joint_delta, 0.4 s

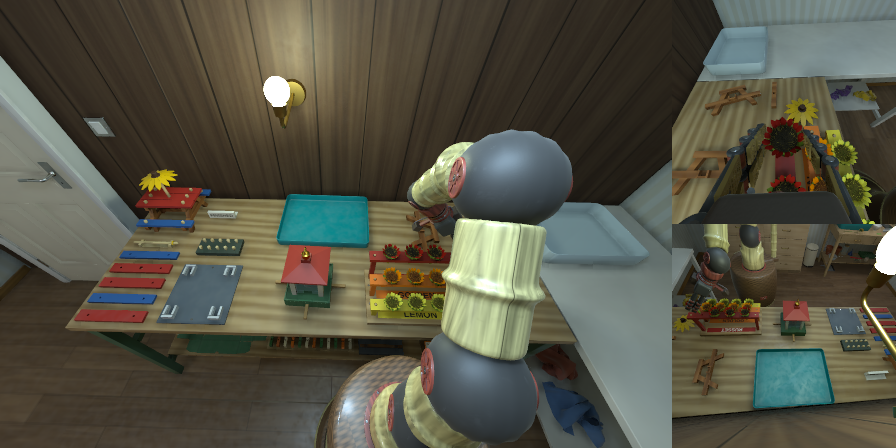R joints 30 5 30 104 -58 52 123, 385 -419 263, -25 -62 -74, -93 37 0, 56. Torso joints 236. Base. Camera 50 160 927, 63 -24 -74, -35 -94 0

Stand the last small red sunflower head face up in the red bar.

R499507505497497499505496 B500500500
